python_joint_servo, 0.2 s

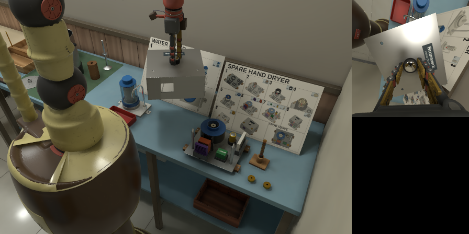R joints -4 2 33 99 1 46 65, 533 42 358, 1 1 -100, 87 49 1, 42. Torso joints 426. Base. Camera -236 -665 969, 55 50 -67, 66 -75 -2
arm.servo_j([-0.077, 0.029, 0.572, 1.726, 0.014, 0.802, 1.129])
arm.gripper.move(0.042)
torso.move(0.426)
base.move(0.000, 0.000, 0.000)

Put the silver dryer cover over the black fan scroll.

arm.servo_j([0.027, 0.015, 0.575, 1.741, 0.002, 0.798, 1.152])
arm.gripper.move(0.032)
